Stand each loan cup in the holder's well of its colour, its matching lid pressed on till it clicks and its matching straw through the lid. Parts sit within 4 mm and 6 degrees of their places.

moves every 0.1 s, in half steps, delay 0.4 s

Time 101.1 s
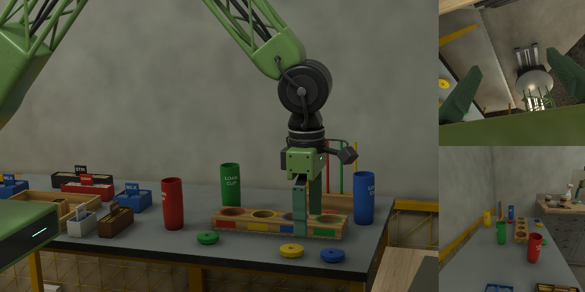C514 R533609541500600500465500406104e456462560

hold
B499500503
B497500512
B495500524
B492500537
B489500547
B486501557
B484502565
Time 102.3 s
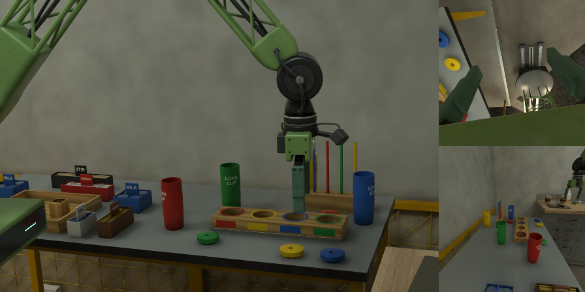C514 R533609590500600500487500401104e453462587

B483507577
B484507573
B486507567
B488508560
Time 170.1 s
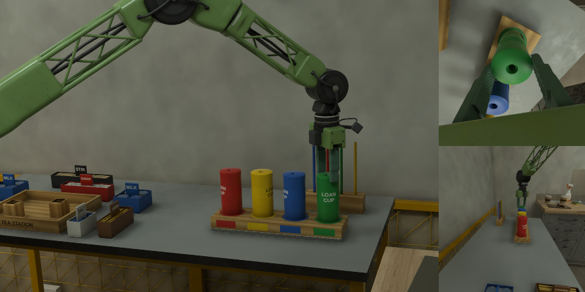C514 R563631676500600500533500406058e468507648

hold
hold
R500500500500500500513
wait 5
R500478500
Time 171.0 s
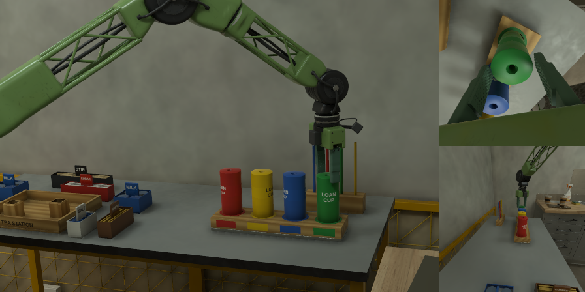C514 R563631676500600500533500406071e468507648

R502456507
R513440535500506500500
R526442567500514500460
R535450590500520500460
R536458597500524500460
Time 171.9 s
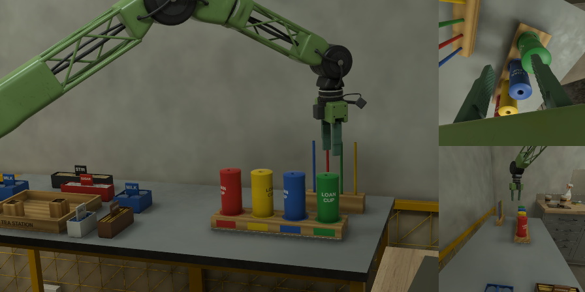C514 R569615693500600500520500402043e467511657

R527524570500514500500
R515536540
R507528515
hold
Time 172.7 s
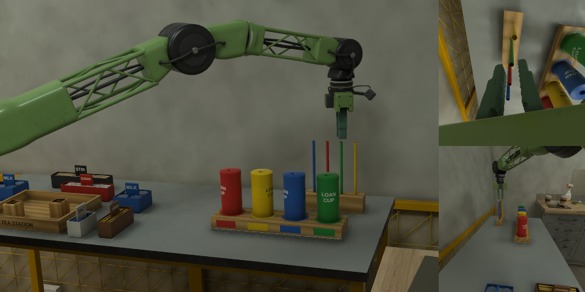C514 R579617720500600500500500400021e475539673

R497542501
R500538500
R502528501
R500512500
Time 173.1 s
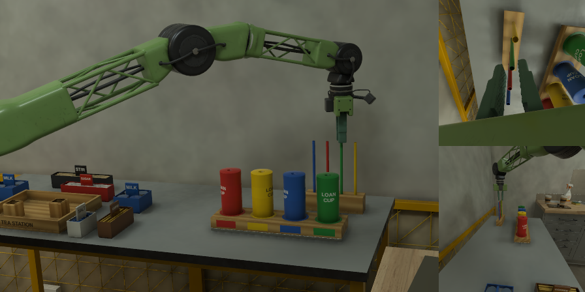C514 R579622720500600500500500400021e475540673

hold
hold
R500500500500500500487
hold
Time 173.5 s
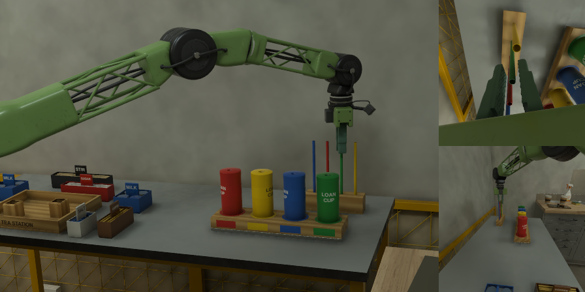C514 R579628720500600500500500400021e476543673

hold
hold
hold
hold
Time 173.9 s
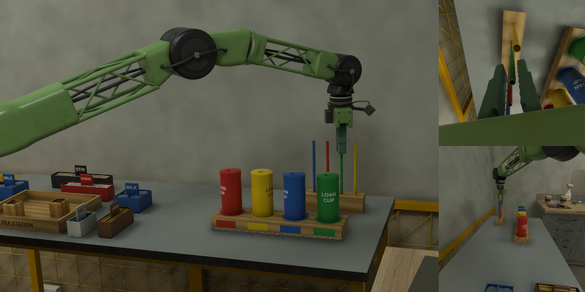C514 R579628720500600500500500400008e475542673

R500480500500500500496
R500456500
R500426500
R498412495500500500509
R490410475
R482414451
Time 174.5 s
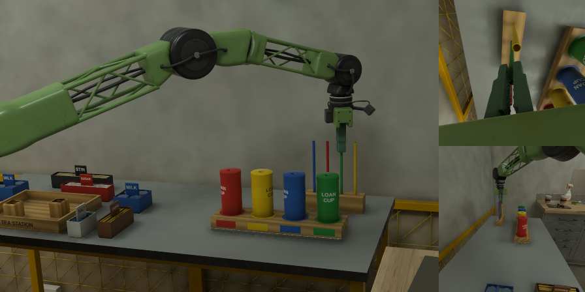C514 R579625720500600500500500400007e475541673

R475424431
R471434423
R469438422
R468438420
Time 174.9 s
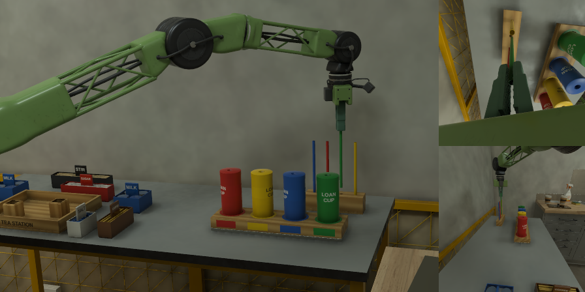C514 R577607717500600500500500400007e472528669

R469442418
R469444416
R470456414
R469472418
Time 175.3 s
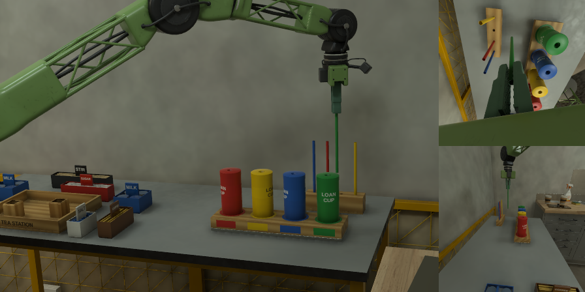C514 R571592700500600500500500400008e464506658

R477500442
R488522470
R498524489
hold
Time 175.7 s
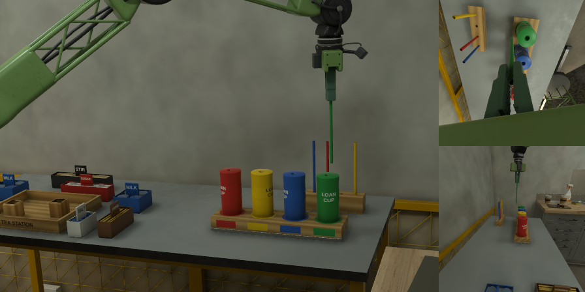C514 R565582682500600500500500400008e457491646

hold
R499500502
hold
hold
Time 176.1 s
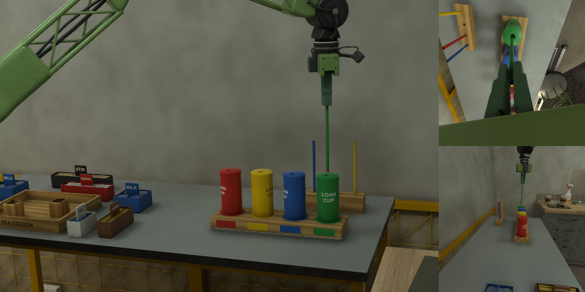C514 R562585676500600500500500400008e456489644

R500508500
R499516502
R499522502
R500524500
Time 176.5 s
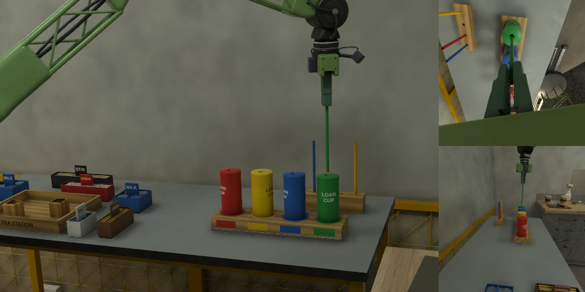C514 R562585676500600500500500400008e456489644

R501532498
R500540500
R500556500
R500572500
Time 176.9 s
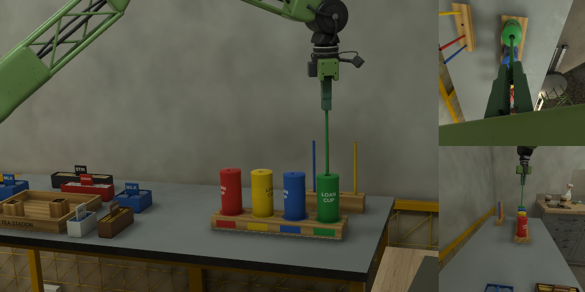C514 R562589676500600500500500400008e457490645

R502586501
R502590501
R500590500
R498586499
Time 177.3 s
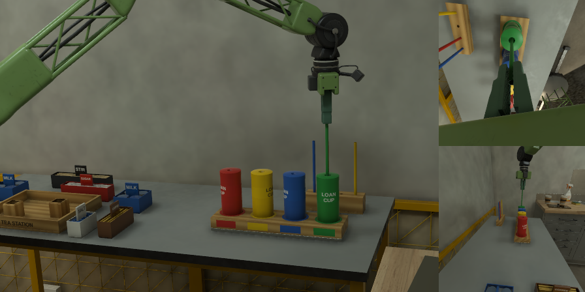C514 R562601676500600500500500400008e460494645

R500560500
R500536500
R500516500
R500510500
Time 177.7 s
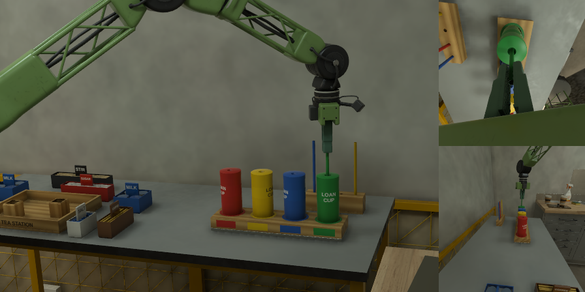C514 R562620676500600500500500400008e465502647

hold
hold
R500500500500502500513
hold
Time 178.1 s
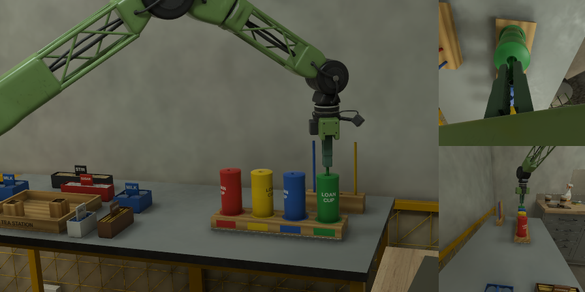C514 R562625676500600500500500400008e466504647

hold
hold
hold
hold
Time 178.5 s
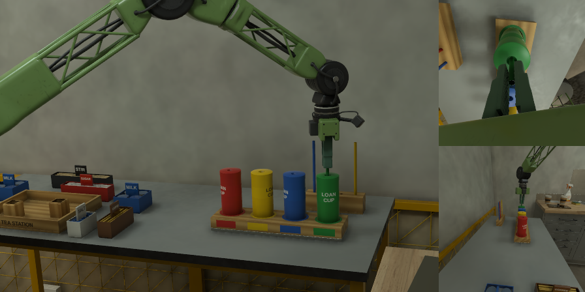C514 R562625676500600500499500400021e466504647

hold
R500480500
R501456503
R504428506
R511418517501500498500
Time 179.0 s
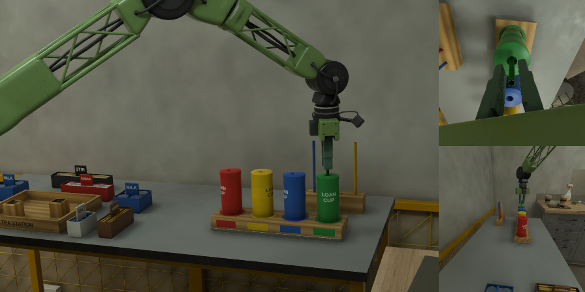C514 R562625676500600500499500400021e466504647

R527434542500500496500
R545458568500500494500
R558488586500498494500
R560504586499500491500
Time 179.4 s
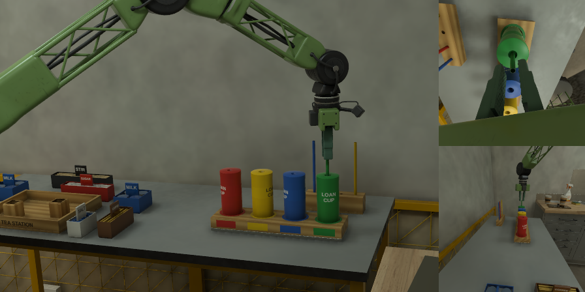C514 R563614677500600500499500400021e463499647

R560516586499500491500
R559522588499500491500
R558528584501500492500
R552530579501500492500
